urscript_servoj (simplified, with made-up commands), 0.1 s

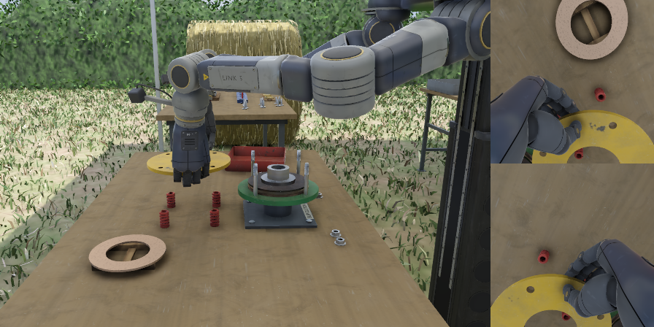R joints 24 68 -67 60 70 -85 131, 622 -86 151, 18 78 -60, -9 -60 -80, 4, tips 16 44 121, 21 64 125, 4 63 125, -13 65 122, -28 63 109. L joints 26 76 -82 60 83 -77 132, 623 91 151, 17 -77 -61, 8 -61 79, 5, tips 16 -44 120, 21 -64 125, 4 -63 125, -13 -65 122, -28 -66 109. Torso joints 640. Base. Camera 505 991 424, -3 -96 -28, -100 3 -1
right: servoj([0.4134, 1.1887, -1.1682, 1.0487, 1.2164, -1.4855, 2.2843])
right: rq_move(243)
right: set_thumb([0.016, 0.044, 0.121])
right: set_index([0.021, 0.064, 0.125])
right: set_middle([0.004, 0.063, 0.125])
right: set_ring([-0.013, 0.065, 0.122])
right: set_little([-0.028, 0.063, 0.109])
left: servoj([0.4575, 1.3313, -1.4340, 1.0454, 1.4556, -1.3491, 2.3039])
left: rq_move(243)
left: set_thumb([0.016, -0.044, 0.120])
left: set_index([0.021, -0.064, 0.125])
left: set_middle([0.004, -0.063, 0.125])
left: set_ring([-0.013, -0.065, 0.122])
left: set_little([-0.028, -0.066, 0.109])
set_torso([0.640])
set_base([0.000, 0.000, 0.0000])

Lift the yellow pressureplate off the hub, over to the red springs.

right: servoj([0.4068, 1.1149, -1.1976, 1.0050, 1.1798, -1.3927, 2.2438])
right: rq_move(255)
right: set_thumb([0.016, 0.051, 0.118])
right: set_index([0.020, 0.052, 0.121])
right: set_middle([0.004, 0.057, 0.123])
right: set_ring([-0.012, 0.062, 0.121])
right: set_little([-0.027, 0.062, 0.109])
left: servoj([0.4433, 1.2568, -1.4725, 1.0019, 1.4179, -1.2609, 2.2761])
left: rq_move(255)
left: set_thumb([0.016, -0.050, 0.118])
left: set_index([0.020, -0.052, 0.122])
left: set_middle([0.004, -0.057, 0.123])
left: set_ring([-0.012, -0.062, 0.121])
left: set_little([-0.027, -0.065, 0.109])
set_torso([0.641])
